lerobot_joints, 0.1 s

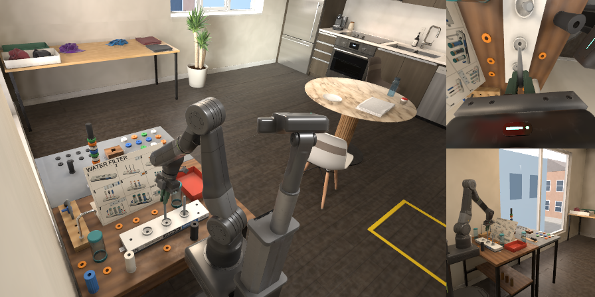R joints -20 24 109 21 47 80, 387 116 197, -7 26 -96, -97 -25 0, 11. Torso joints 479. Base. Camera -510 481 1141, 66 -50 -56, -55 -83 8
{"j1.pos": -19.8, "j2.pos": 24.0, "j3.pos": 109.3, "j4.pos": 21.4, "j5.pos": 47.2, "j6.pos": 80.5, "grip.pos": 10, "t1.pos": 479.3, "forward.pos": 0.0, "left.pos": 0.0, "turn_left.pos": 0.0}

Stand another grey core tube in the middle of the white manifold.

{"j1.pos": -19.3, "j2.pos": 25.8, "j3.pos": 110.4, "j4.pos": 21.6, "j5.pos": 44.6, "j6.pos": 79.7, "grip.pos": 0, "t1.pos": 479.3, "forward.pos": 0.1, "left.pos": 0.0, "turn_left.pos": 0.0}
